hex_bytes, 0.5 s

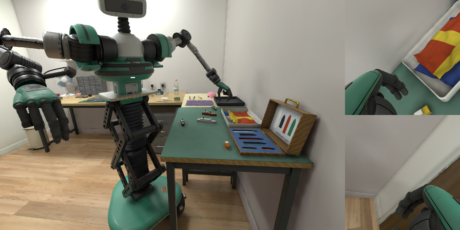R -275 146 333, 18 97 -17, 71 -25 -66, 21, tips 14 29 124, 24 65 125, 7 65 126, -10 40 66, -21 39 60. L 383 260 1157, 0 100 1, -92 0 39, 39, tips 15 -20 125, 24 -74 126, 7 -74 125, -10 -40 66, -21 -39 59. Base. Camera 347, -1 30 95, 100 4 0

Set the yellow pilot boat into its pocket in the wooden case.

800800800800800800C8580080080080080080080080080080080080080080080080F82CA1F80080080097C800800800800800800800800800800800800800800800800800800
